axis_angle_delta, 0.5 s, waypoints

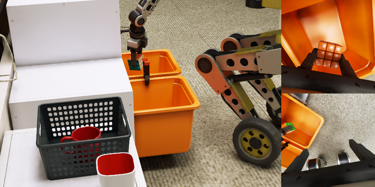R 432 -58 621, 0 0 -100, 0 -100 0, 110. L 497 215 361, 16 -13 -98, 22 -96 17, 56. Camera -691 1787 1170, 53 -72 -45, -81 -59 -3

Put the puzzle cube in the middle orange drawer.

right position: 0.0 0.0 0.0
left position: -1.0 -2.8 -15.7; rotation: 0.68 -0.56 -0.48 8.7; gripper: 4.6
